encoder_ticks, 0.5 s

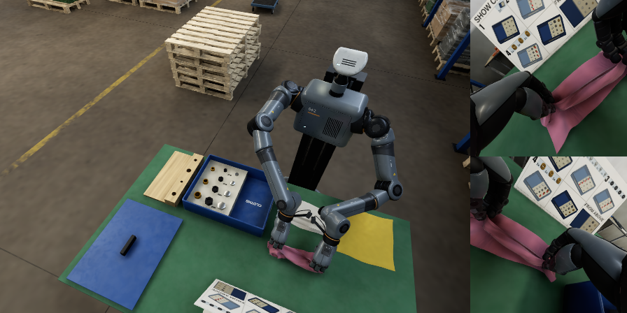R joints 92 24 -104 64 -112 45 -107, 645 52 880, 0 0 -100, 100 8 0, 0, tips 17 43 124, 25 58 124, 6 53 126, -13 49 121. L joints 28 40 -36 96 21 -68 48, 643 216 874, 0 1 -100, -100 -7 0, 0, tips 17 -42 124, 25 -58 124, 6 -53 126, -13 -50 121. Torso joints 683. Base. Camera 1149 80 1985, -58 -31 -76, -51 86 3
3093,2318,862,2779,779,2559,827,0,17,43,124,25,58,124,6,53,126,-13,49,121,2362,2501,1633,3144,2289,1272,2597,0,17,-42,124,25,-58,124,6,-53,126,-13,-50,121,683,0,0,2048

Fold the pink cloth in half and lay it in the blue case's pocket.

3093,2319,861,2781,777,2560,829,0,18,55,120,24,54,123,6,48,123,-13,49,121,2376,2489,1628,3111,2289,1286,2591,0,18,-53,120,24,-55,123,6,-47,123,-13,-50,121,683,0,0,2048
